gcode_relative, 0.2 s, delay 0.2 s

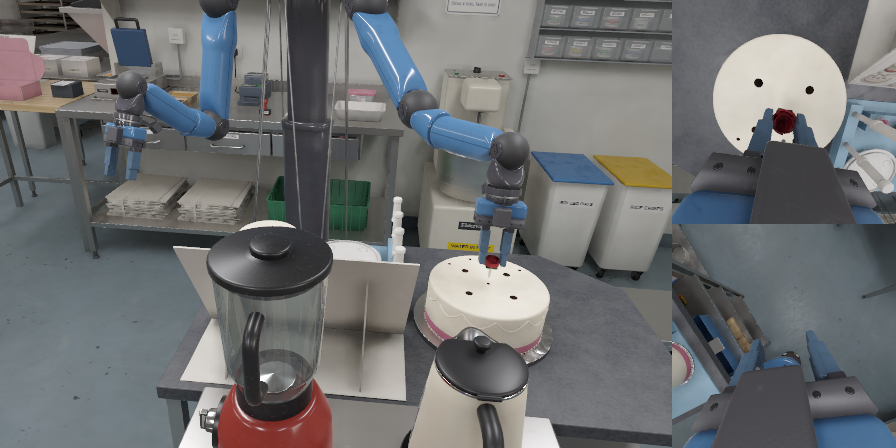R 476 -341 210, 36 -7 -93, -21 -98 -1, 61. L 605 591 171, 20 0 -98, 4 -100 1, 31. Base. Camera 1578 451 696, -88 -17 -44, -21 98 3

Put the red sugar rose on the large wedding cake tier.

T2 G91 G1 X0.1 Y0.5 Z-1.0 A0.0 B0.0 C0.0 S19.9
